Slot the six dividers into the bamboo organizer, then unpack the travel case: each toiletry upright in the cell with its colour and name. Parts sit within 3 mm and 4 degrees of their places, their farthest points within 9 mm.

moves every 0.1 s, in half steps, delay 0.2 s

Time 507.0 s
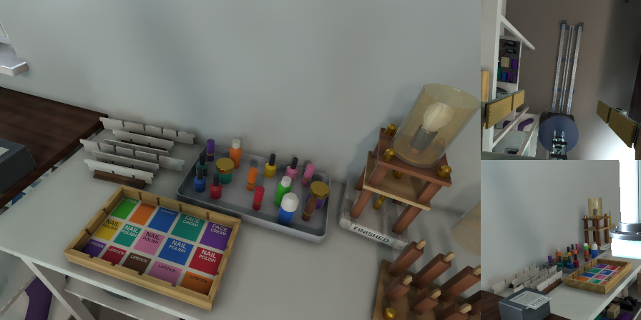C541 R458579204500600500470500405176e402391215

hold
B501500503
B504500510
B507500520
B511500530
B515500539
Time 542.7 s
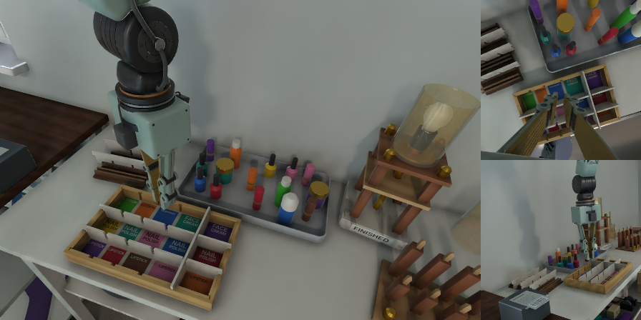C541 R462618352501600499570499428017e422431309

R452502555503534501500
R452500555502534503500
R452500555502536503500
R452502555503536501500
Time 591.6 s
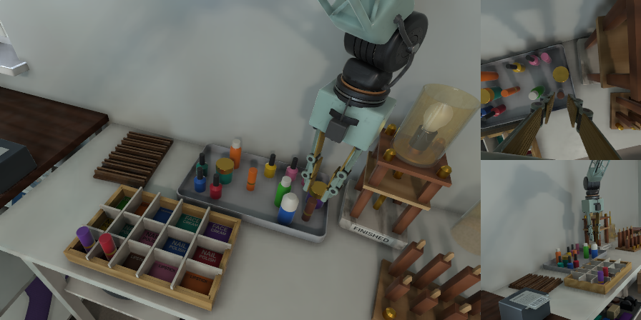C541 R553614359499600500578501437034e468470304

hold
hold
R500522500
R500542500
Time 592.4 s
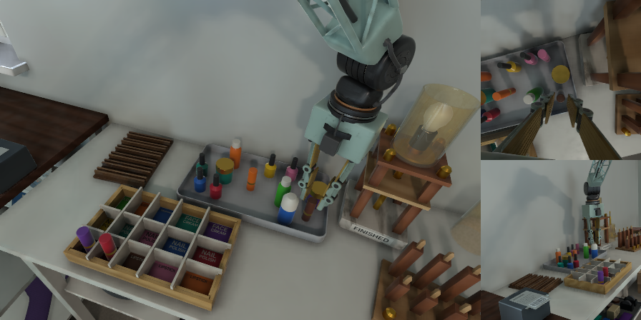C541 R553624359500600500577500436034e470475305

hold
R500502500
hold
R500500500500500500479
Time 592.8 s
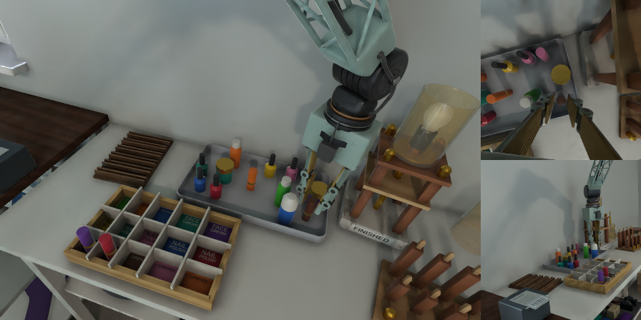C541 R553626359500600500577500436034e471477306

R500500500
hold
hold
hold
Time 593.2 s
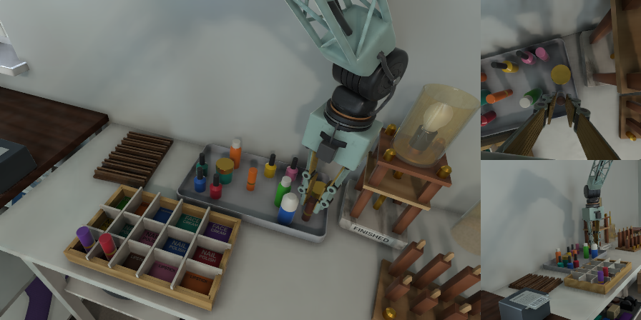C541 R553627359500600500577500436023e471477306

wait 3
R500476500
R500446500
R499414498
R497400499
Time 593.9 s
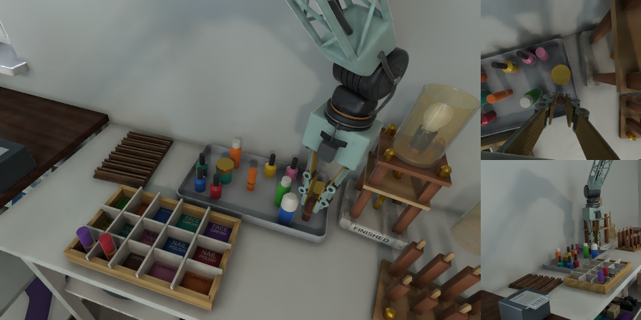C541 R553623359500600500577500436022e469473305

R486394493498498501500
R468408487
R437450476498496501500
R410488468499492503500
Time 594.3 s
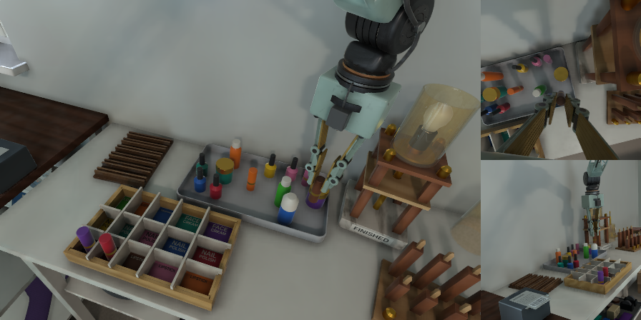C541 R551602358501600501578500437022e462459300

R397508462499492503500
R393510460498492504500
R394512461498492504500
R396512460498492504500
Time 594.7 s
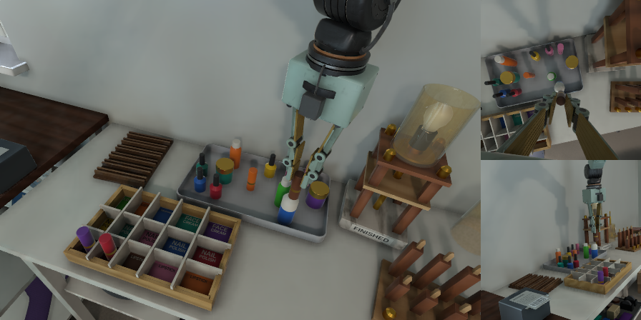C541 R531599351502600501581499441022e449443296

R396510460498492504500
R394512461496492505500
R394512461496492505500
R397512462499492506500
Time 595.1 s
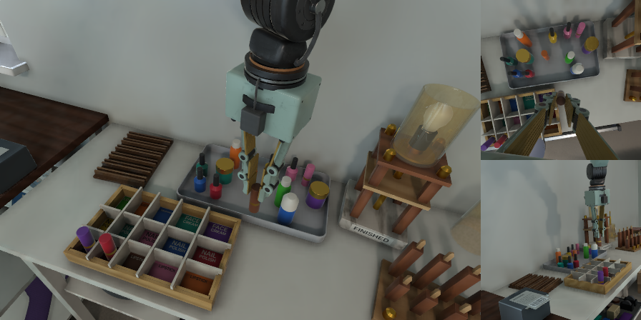C541 R509602342503600501584499446022e438431292

R398512461499492506500
R396514460498492504500
R394514461498492504500
R396514460498492504500
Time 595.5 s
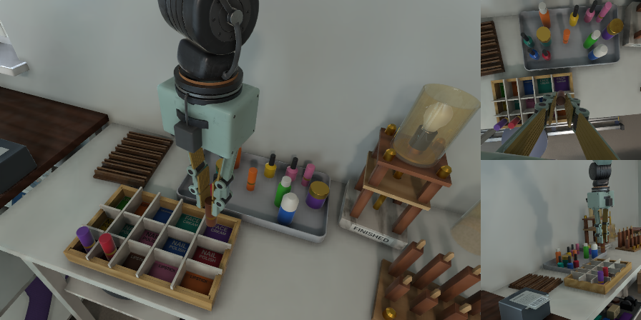C541 R486604334502600501587499451022e428423290

R397516462499494506500
R401520464499494506500
R421522470498494504500
R446522480498496504500
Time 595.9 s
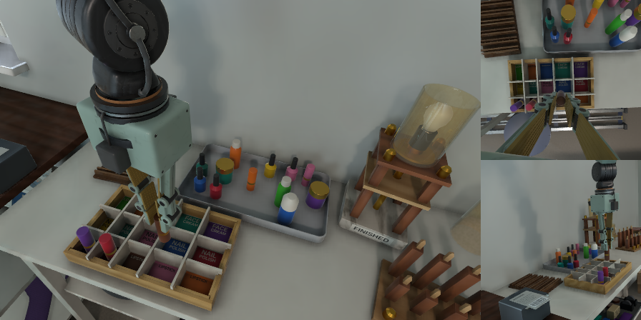C541 R463608326502600501590499456022e419418289

R475516490
R493510497
R500506500
hold
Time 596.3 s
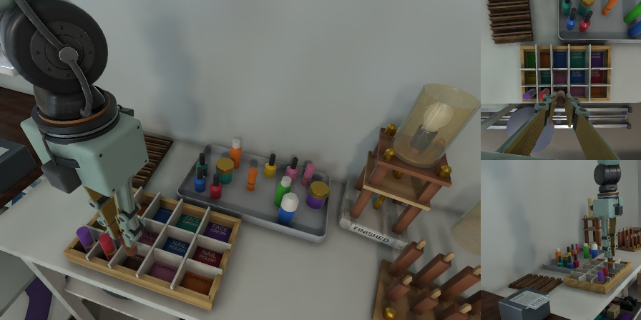C541 R453612322501600501591499458022e418418291

hold
R503514501500498500500
R503530501
R503542501
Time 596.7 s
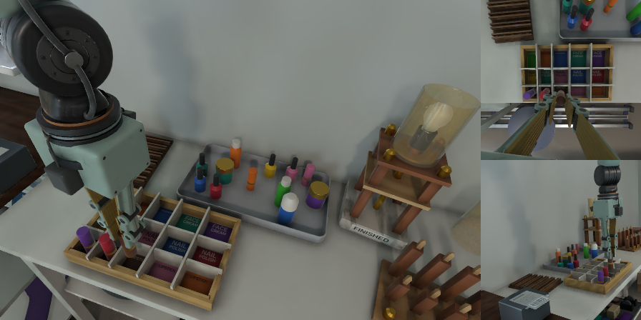C541 R453612322500600500591500458022e419418291

R500544500
R500538500
R500528500
R500516500
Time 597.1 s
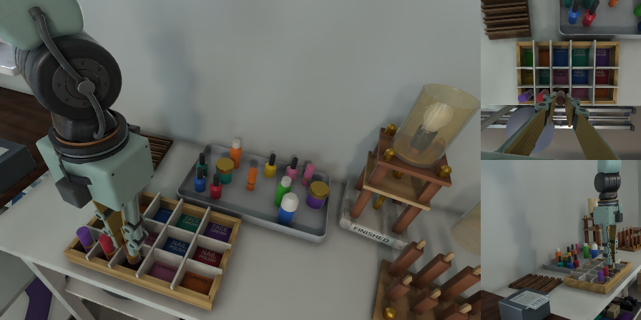C541 R453622322500600500591500459022e426426297

R500508500500500500510
R499502498500500500508
hold
hold
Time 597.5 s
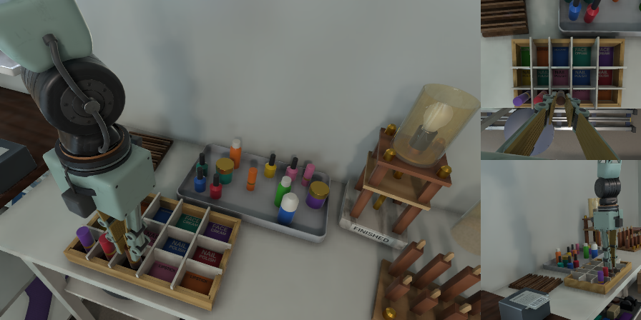C541 R453624322500600500591500459025e427427298

hold
hold
R500478500
R502452503
R513426508500498500500
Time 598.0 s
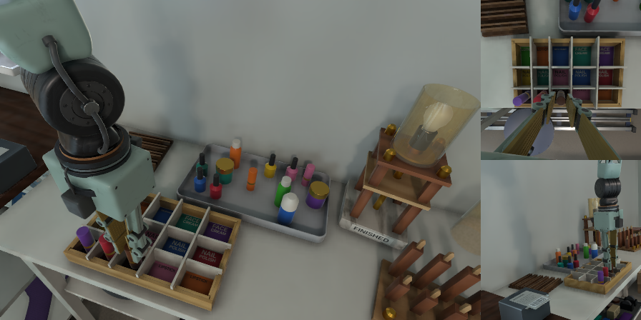C541 R453624322500600500591500459030e426426297

R532422520502496499500
R556440535502492499500
R578468550503488501500
R589494559504488500500
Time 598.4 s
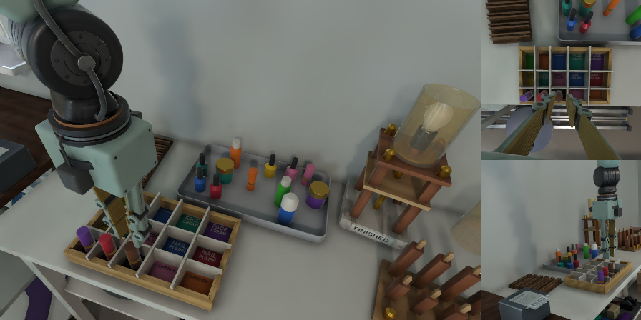C541 R458609325501600501592500461030e419418289

R590502558506488498504
R591506560507488496500
R593508559507488496500
R590506558507486496500
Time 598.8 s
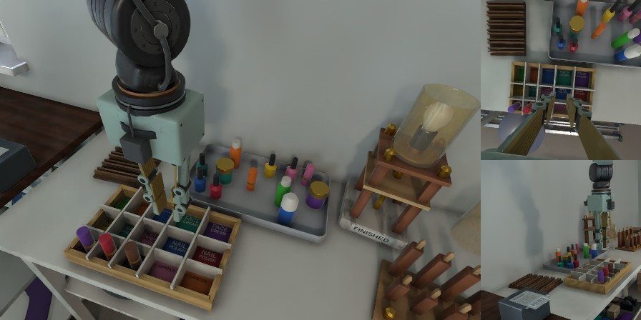C541 R476607337500600504595501470034e428425293

R590506558508486495500
R591506560508488495500
R590506558508488495500
R591506560508488495500
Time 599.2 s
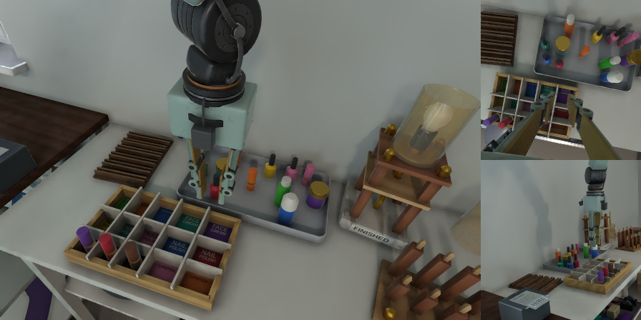C541 R496608349500600507598501480034e438434297

R590506558508488495500
R591508560509488496500
R591508560509488496500
R591508560509488496500
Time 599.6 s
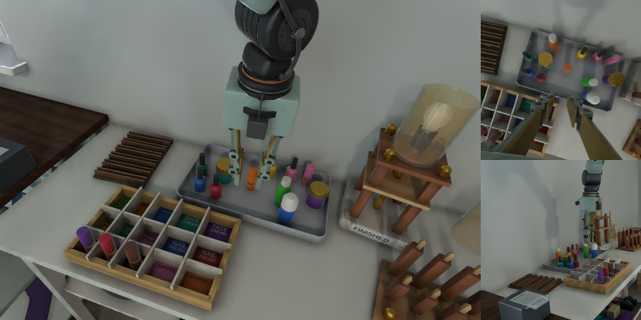C541 R516609362500599511599501489034e448446301

R590508561508488495500
R591510560508488495500
R590510558509486496500
R590514558509488496500
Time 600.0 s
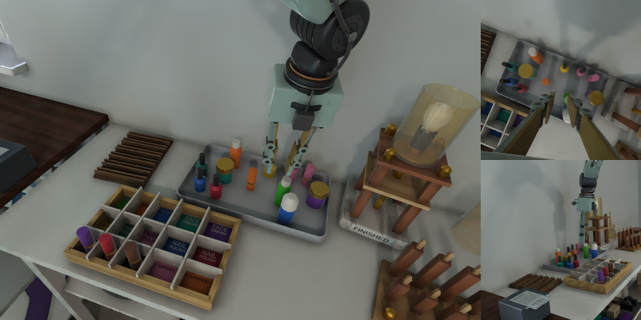C541 R535610375499599515600502499034e459461306

R587516558509488496500
R569518548509490496500
R548520531
R524516515506498494500
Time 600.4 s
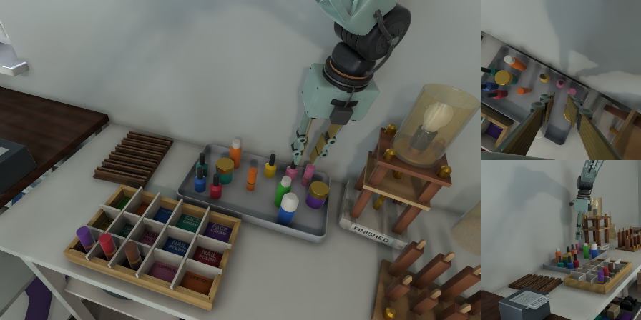C541 R554613387496598518600502508034e470481311

R507512507
hold
hold
hold
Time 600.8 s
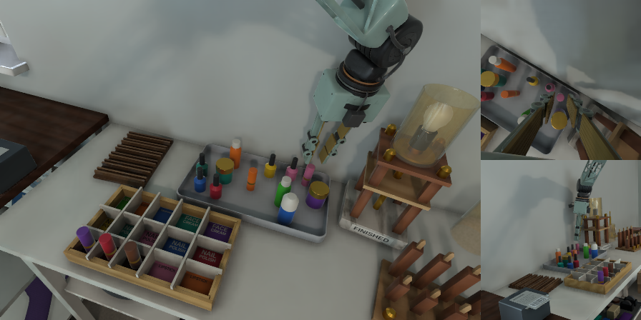C541 R558615390498598520599500510034e471485311

R502520499
R503538501
R501548502501500502500
R498540501
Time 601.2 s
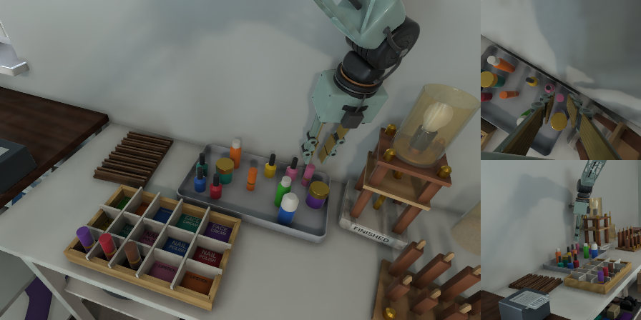C541 R558618390498598521599500510034e472486312

R500528500
R500520500
hold
hold
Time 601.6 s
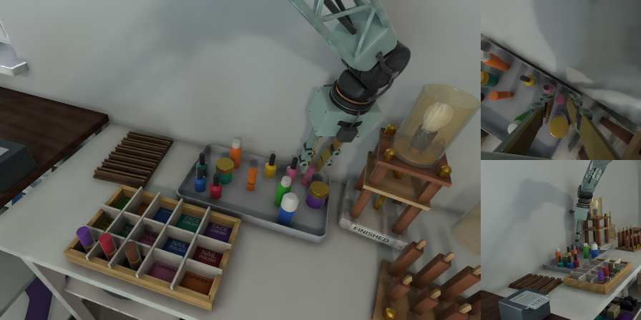C541 R558626390497598521599500510034e474491312

hold
R500500500500500500479
hold
hold
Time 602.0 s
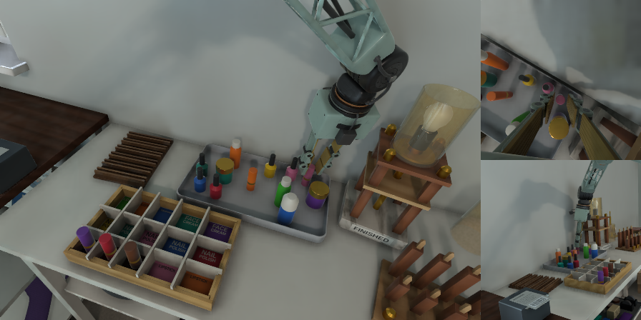C541 R558627390498598521599500510034e474491312

hold
hold
hold
hold
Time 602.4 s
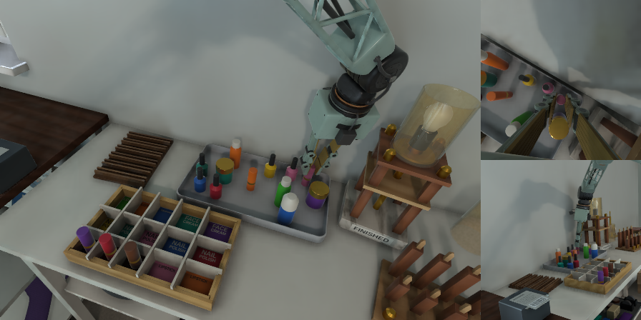C541 R558627390498598521599500510022e474491312

hold
R500478500
R499454498
R492424491
R480412484
R462410467498500501500
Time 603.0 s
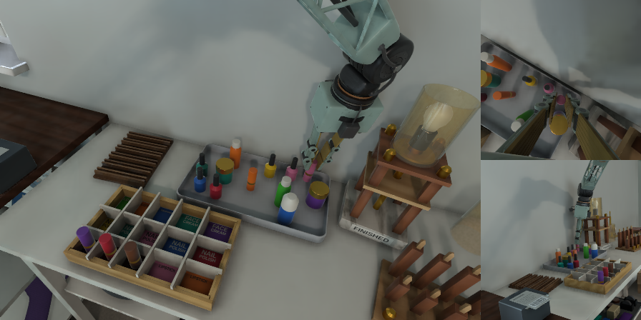C541 R558618389498598522599500510022e471484311

R447424455
R435444447
R428458440
R423474436
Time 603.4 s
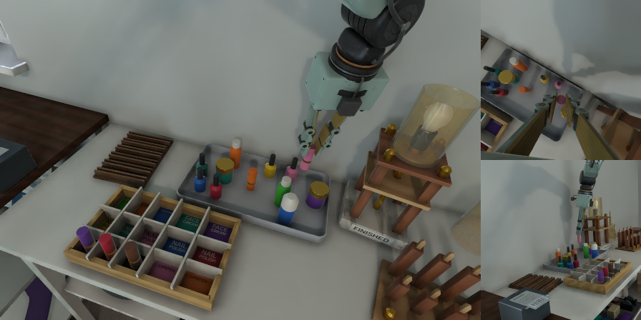C541 R547601380500597522600498510022e462462303

R420484435
R419494433
R419498433
R419504433
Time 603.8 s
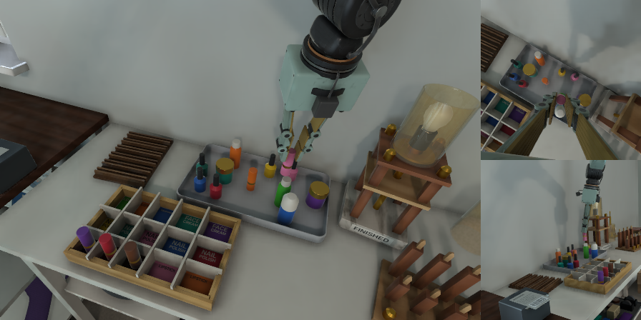C541 R530597366500597522600498510022e451444295

R419508433
R419510433
R420510432
R422514434
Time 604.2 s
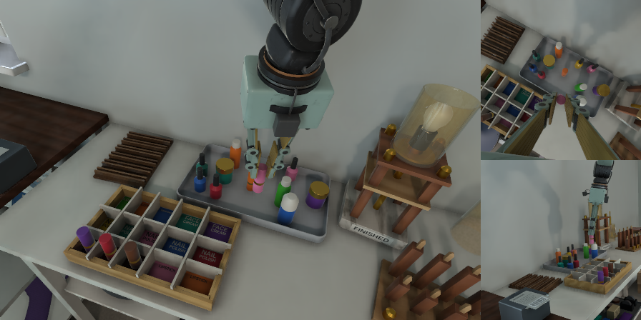C541 R512598352500597522600498510022e442432287

R420516435
R420516435
R420516435
R420518435
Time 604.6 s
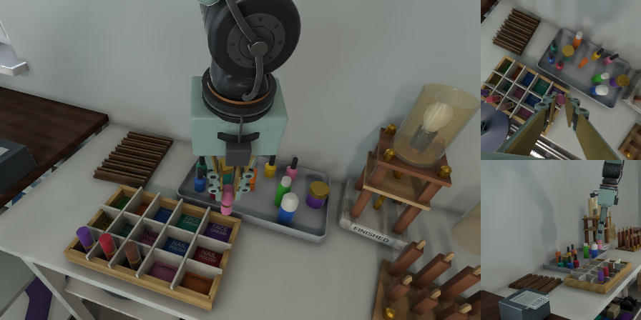C541 R495601337500597522600498510022e435424281

R420520435
R422524434
R428530440
R445532455
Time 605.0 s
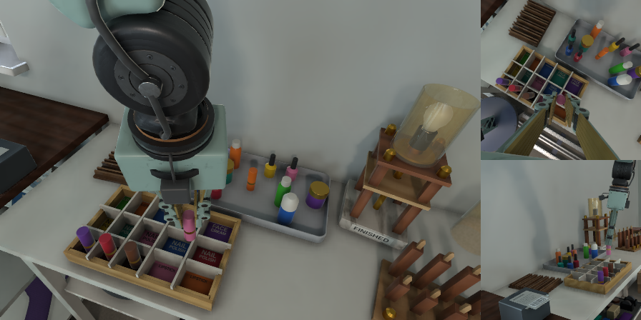C541 R478605323499598522600498510022e430419276

R465534472
R484526486
R495514496
hold
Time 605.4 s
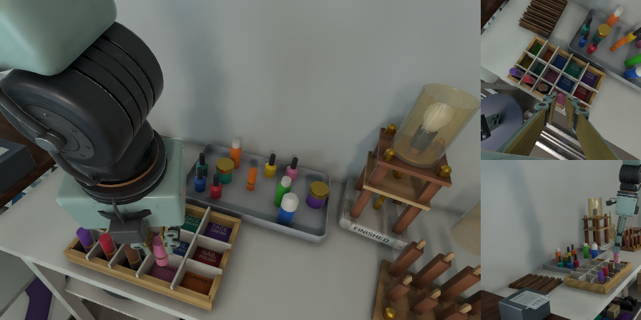C541 R469612316498598521600500510022e432419275

hold
hold
R499514503501500497500
R500528504500502496500
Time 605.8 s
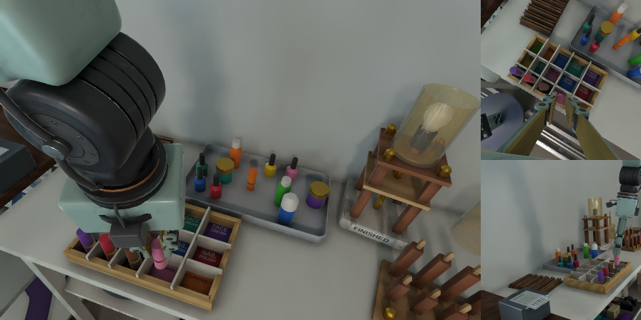C541 R469612316498598521599500510022e433420276

R500542504
R497546499
R502538499
R501526497
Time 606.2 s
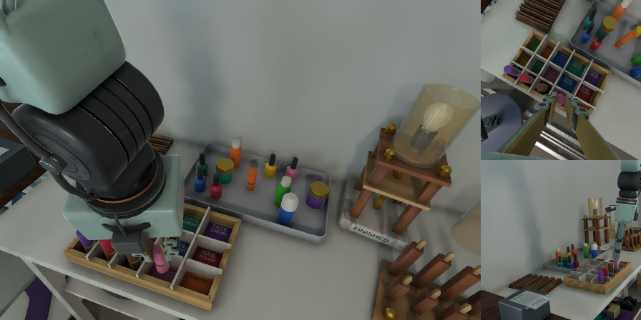C541 R469620316500598521600498509022e438425280

R500516500
R500510500502500499510
R500504500502500499508
R500500500500500500500
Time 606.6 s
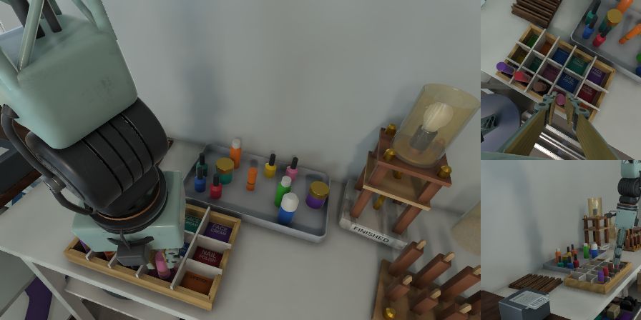C541 R469625316500598521600498509022e441428282

hold
hold
hold
hold
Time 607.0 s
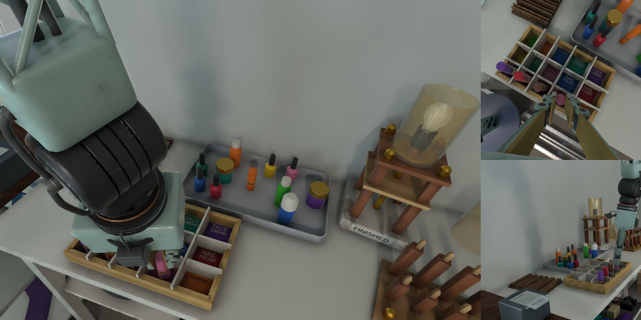C541 R469625316500598521600498509030e441428282

hold
R500476500
R501450502
R505438508
R512442518498502501500
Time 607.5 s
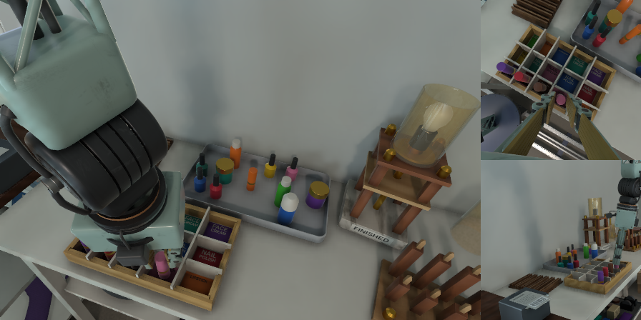C541 R469621316500598521600498509031e437424279

R516446525496502500500
R530458543496504500500
R545474562496508500500
R554486577493508500504
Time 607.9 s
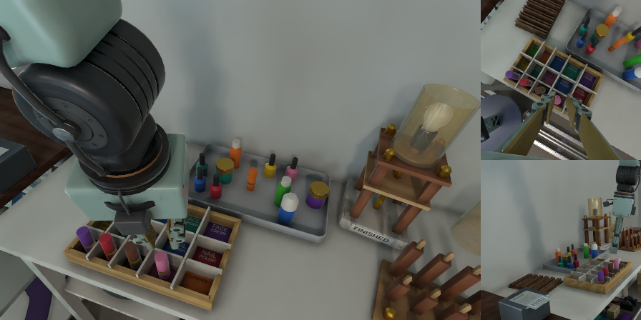C541 R472608321500598520600498508031e429419278

R561494587493510500500
R564502592493510500500
R564508592494510499500
R563510593496510498500
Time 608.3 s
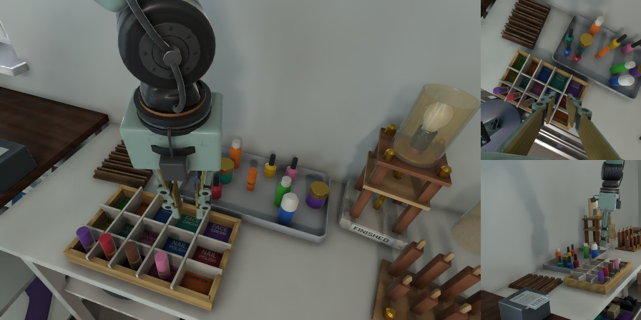C541 R484605338500599513600500501031e432425289

R563514593496510498500
R564516592494510499500
R563516590496510498500
R563518590496510498500
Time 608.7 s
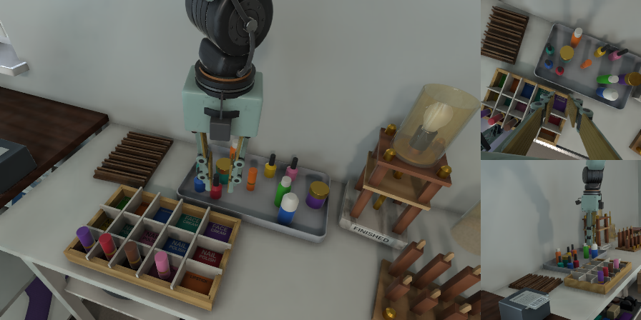C541 R498608358500600507600501494035e438438303

R562520591496510498500
R555524581496510498500
R541528559
R525524534502504496500
